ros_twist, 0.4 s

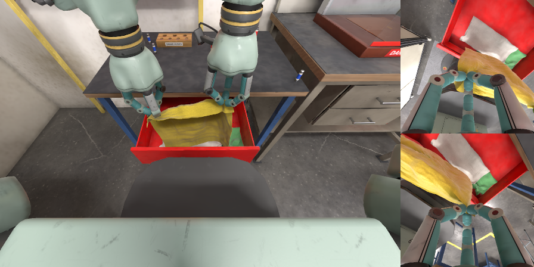R 370 -68 947, 0 0 -100, 25 -97 0, 3, tips 0 -10 145, 7 3 143, -9 5 144. L 353 113 925, 1 0 -100, 87 -50 0, 1, tips 0 8 144, 8 -6 144, -6 -1 142. Base. Head 0 55. Camera 105 -8 1185, 56 0 -83, 0 -100 -1

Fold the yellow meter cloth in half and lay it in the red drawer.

right_twist: {linear: {x: 0.000, y: 0.000, z: 0.000}, angular: {x: 0.00, y: 0.00, z: 0.00}}
right_gripper: {position: 0.000}
right_thumb: {thumb_x: 0.000, thumb_y: 0.000, thumb_z: 0.000}
right_index: {index_x: 0.000, index_y: 0.000, index_z: 0.000}
right_middle: {middle_x: 0.000, middle_y: 0.000, middle_z: 0.000}
left_twist: {linear: {x: 0.000, y: 0.000, z: 0.000}, angular: {x: 0.00, y: 0.00, z: 0.00}}
left_gripper: {position: 0.000}
left_thumb: {thumb_x: 0.000, thumb_y: 0.000, thumb_z: 0.000}
left_index: {index_x: 0.000, index_y: 0.000, index_z: 0.000}
left_middle: {middle_x: 0.000, middle_y: 0.000, middle_z: 0.000}
cmd_vel: {linear: {x: 0.000, y: 0.000}, angular: {z: 0.000}}
head: {pan: 0.00, tilt: 0.00}
